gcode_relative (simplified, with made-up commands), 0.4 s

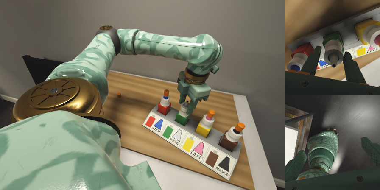R 366 -319 267, 0 1 -100, -22 -98 -1, 110. L 413 313 131, -1 1 -100, -17 -99 -1, 44. Base. Head 63 42. Camera 113 75 496, 33 66 -67, 89 -45 0

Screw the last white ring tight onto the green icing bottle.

T2 G91 G1 X-0.1 Y-0.3 Z0.2 A-0.1 B-0.4 C47.2 S44.3
